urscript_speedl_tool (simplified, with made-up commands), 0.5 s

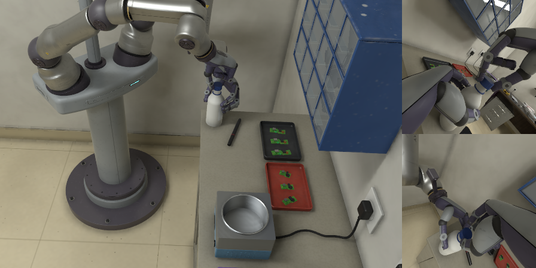R 96 789 1032, -1 100 0, 89 1 45, 4, tips 17 30 137, 24 69 139, 6 32 78, -11 28 70. L 93 859 1029, -47 25 -84, -87 1 49, 46, tips 18 -20 137, 25 -81 138, 5 -84 138, -15 -83 134. Camera 952, 4 70 71, 100 -5 0

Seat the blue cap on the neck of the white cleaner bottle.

right: speedl(in_tool([-0.001, 0.001, 0.019, 0.00, 0.00, 0.00]), a=5)
right: rq_move(255)
right: set_thumb([0.000, 0.000, 0.000])
right: set_index([0.000, 0.000, 0.000])
right: set_middle([0.000, 0.000, 0.000])
right: set_ring([0.000, 0.000, 0.000])
left: speedl(in_tool([0.000, 0.000, 0.000, 0.00, 0.00, 0.00]), a=5)
left: rq_move(181)
left: set_thumb([0.000, 0.000, 0.000])
left: set_index([0.000, 0.000, 0.000])
left: set_middle([0.000, 0.000, 0.000])
left: set_ring([0.000, 0.000, 0.000])
